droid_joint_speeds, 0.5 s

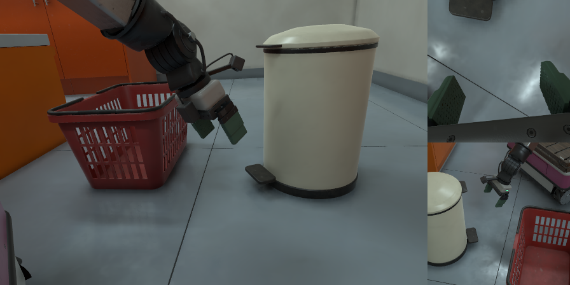R joints -14 55 210 224 -24 -36 30, 795 167 202, 41 -14 -90, -2 -99 15, 94. Camera 485 -226 378, 55 75 -37, 79 -62 -7

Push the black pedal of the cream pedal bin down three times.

done
